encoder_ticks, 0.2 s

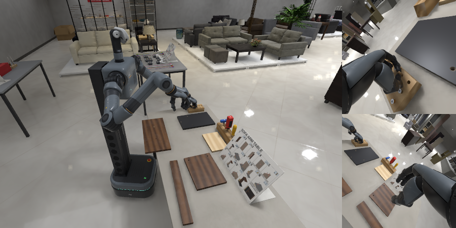R joints 12 67 19 123 87 -90 -1, 494 -339 1255, 0 1 -100, 82 58 1, 41, tips 17 18 123, 26 76 124, 6 75 124, -15 76 121. L joints 26 33 -21 44 54 -30 -17, 620 440 771, 0 0 -100, -100 7 0, 0, tips 16 -36 107, 25 -55 108, 6 -44 68, -13 -41 60. Torso joints 799. Base. Camera 528 -1222 1799, -8 83 -56, 100 8 -1
2180,2807,2260,3449,3033,1028,2034,41,17,18,123,26,76,124,6,75,124,-15,76,121,2342,2418,1815,2543,2660,1702,1860,0,16,-36,107,25,-55,108,6,-44,68,-13,-41,60,799,0,0,2048

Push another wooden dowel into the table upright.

2180,2807,2260,3449,3033,1028,2034,42,17,17,123,26,76,124,6,75,124,-16,76,121,2325,2429,1820,2584,2637,1686,1889,0,17,-37,107,25,-53,107,6,-44,67,-13,-41,60,799,0,0,2048
